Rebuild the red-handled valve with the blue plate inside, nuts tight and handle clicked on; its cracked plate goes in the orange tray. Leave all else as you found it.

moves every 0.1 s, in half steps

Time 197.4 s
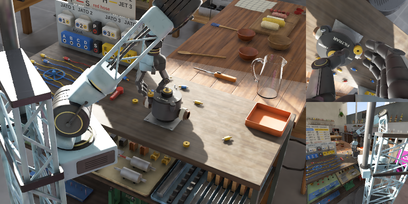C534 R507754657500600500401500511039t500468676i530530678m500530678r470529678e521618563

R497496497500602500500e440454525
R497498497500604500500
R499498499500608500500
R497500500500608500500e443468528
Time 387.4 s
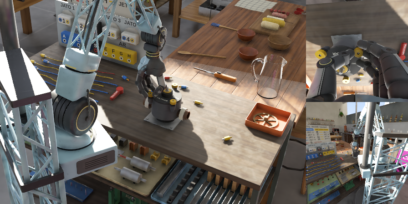C534 R507759657500600500424500565021t500482674i530509674m500525679r470509674e470599594

R494502500500604500500
R494502500500604500500e467502521
R494502503500602500500
R494502503500602500500t500516493m500479493
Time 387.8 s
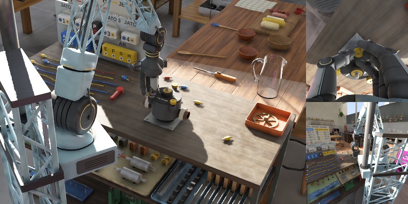C534 R507759656500600500486500599020t500481675i530508674m500525679r470508674e464599597

R494504503500602500500t500516494i500501501r500501501
R496504504500602500500t500514495m500480494
R496502504500604500500r500502501
R496502504500604500500t500513495i500501501m500481494e467506527
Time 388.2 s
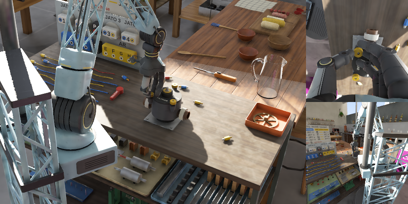C534 R506759657500600500554500584021t500481675i530509675m500525679r470509675e459600601

R497504506500602500500t500513495i500502500m500482494r500502500
R497504506500602500500t500512496i500502501m500482495
R499502504500602500500t500511496m500483495r500502500
R499504504500604500500r500501500
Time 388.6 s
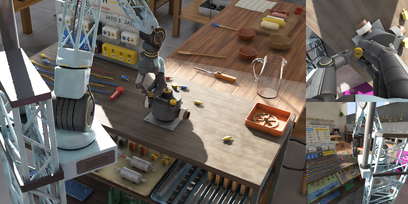C534 R506759657500600500596500528021t500481675i530511676m500525679r470511675e453601605

R499504504500604500500
R500502506500604500500m500482494e461514532
R501502504500606500500t500512495i500499499m500481494r500499500
R501504504499608499500
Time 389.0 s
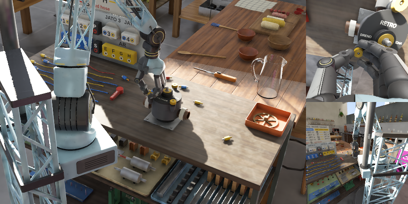C534 R506759658500600500590500457021t500481675i530511675m500525679r470511675e446603610

R503502503499608499500
R503502503500600500500t500513495
R501502501500590500500
R500502500500560500500
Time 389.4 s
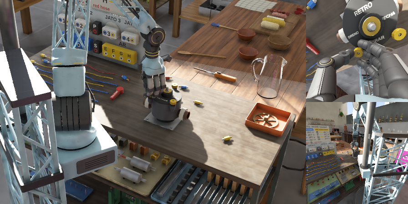C534 R506759658500600500545500411021t500481675i530510675m500526679r470510675e439606616

hold
R500502500
hold
hold
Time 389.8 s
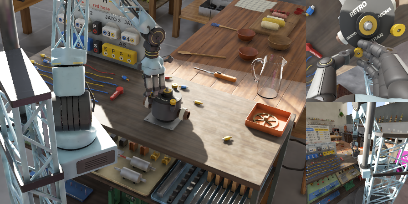C534 R507759658500600500541500409021t500481675i530510675m500526679r470510675e438606617

R500504500500532500500
R500502500500556500500
R499504499500546500500e476514521
R496504499500520500500t500511496m500480493
